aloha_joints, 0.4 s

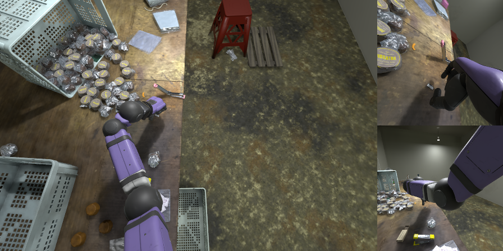R joints -30 35 61 64 -58 -16, 596 166 40, -6 -4 -100, 93 -37 -4, 14, tips 18 25 104, 17 70 105, 6 36 87, -9 31 78, -19 32 70. Torso joints 245. Base. Camera 256 2 752, 36 1 -93, 3 -100 0
[-0.520, 0.616, 1.061, 1.124, -1.011, -0.272, 0.15, 0.018, 0.025, 0.104, 0.017, 0.070, 0.105, 0.006, 0.036, 0.087, -0.009, 0.031, 0.078, -0.019, 0.032, 0.070, 0.245, 0.000, 0.000, 0.000]

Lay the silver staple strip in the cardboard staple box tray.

[-0.516, 0.623, 0.935, 1.007, -0.959, -0.094, 0.04, 0.017, 0.030, 0.102, 0.018, 0.065, 0.103, 0.006, 0.036, 0.085, -0.009, 0.031, 0.077, -0.018, 0.032, 0.069, 0.245, 0.000, 0.000, 0.000]
